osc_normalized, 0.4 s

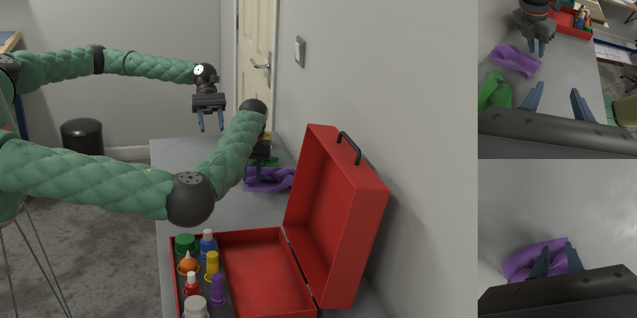R 817 45 48, -1 0 -100, -95 31 0, 30. L 721 233 141, 2 -81 -58, -100 -2 0, 52. Base. Camera 532 -1376 831, 15 88 -45, 99 -17 1

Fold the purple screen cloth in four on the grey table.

[-0.001, 0.008, -0.124, -0.001, -0.005, -0.045, 0.45, -0.008, 0.003, -0.004, -0.014, 0.002, -0.030, 0.06, 0.000, 0.000, 0.000]
